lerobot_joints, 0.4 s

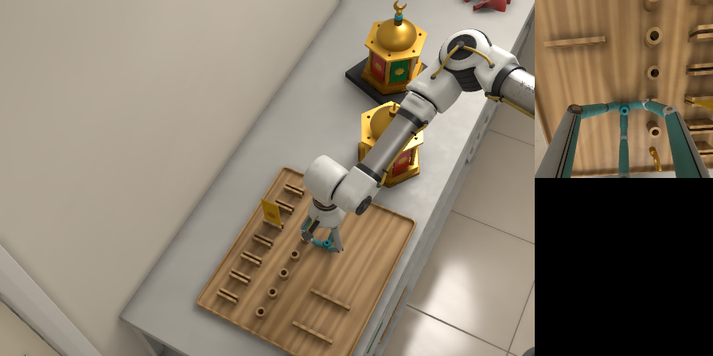R joints 78 38 -109 103 73 -67 110, 535 -150 869, 0 0 -100, 76 -64 0, 17, tips 0 -14 200, 13 8 200, -14 8 200. Torso joints 501. Base. Camera 268 535 2274, 28 -48 -83, -91 -40 -8
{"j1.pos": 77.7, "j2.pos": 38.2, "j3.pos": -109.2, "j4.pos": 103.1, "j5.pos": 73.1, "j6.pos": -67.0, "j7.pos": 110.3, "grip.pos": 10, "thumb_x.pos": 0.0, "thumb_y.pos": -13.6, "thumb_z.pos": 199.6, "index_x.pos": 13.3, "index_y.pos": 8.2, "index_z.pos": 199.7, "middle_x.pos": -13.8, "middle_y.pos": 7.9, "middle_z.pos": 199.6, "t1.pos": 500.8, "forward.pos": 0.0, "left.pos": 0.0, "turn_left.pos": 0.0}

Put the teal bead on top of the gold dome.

{"j1.pos": 78.0, "j2.pos": 38.4, "j3.pos": -109.0, "j4.pos": 103.7, "j5.pos": 73.4, "j6.pos": -67.4, "j7.pos": 110.4, "grip.pos": 1, "thumb_x.pos": 0.0, "thumb_y.pos": -6.6, "thumb_z.pos": 197.0, "index_x.pos": 4.6, "index_y.pos": 2.4, "index_z.pos": 195.9, "middle_x.pos": -4.8, "middle_y.pos": 3.2, "middle_z.pos": 195.9, "t1.pos": 500.8, "forward.pos": 0.0, "left.pos": 0.0, "turn_left.pos": 0.0}
